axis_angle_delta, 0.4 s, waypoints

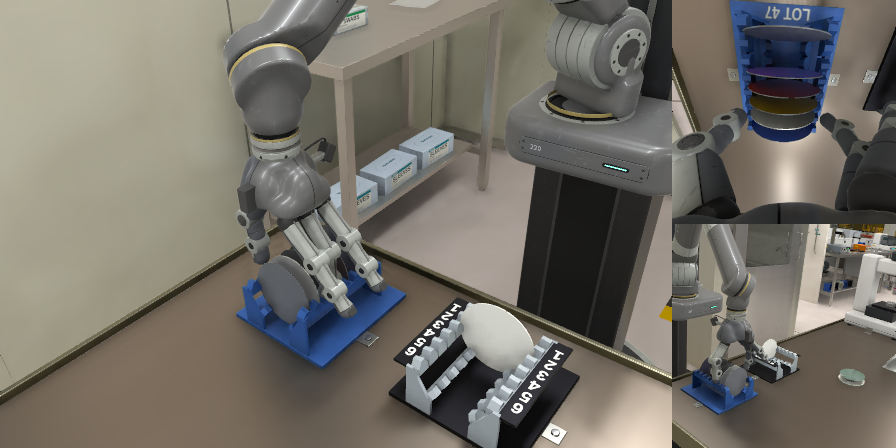R 581 -188 108, -1 0 -100, 2 100 0, 102, tips 0 -64 176, 30 124 157, 0 61 179, -30 124 157. Camera 1040 309 605, -63 -56 -54, -64 77 -6

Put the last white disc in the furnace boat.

position: 0.0 0.0 -1.2; rotation: -0.62 -0.78 -0.02 0.3; thumb: 0.0 0.1 0.0; index: 0.0 0.1 0.0; middle: 0.0 0.0 0.0; ring: 0.0 0.1 0.0
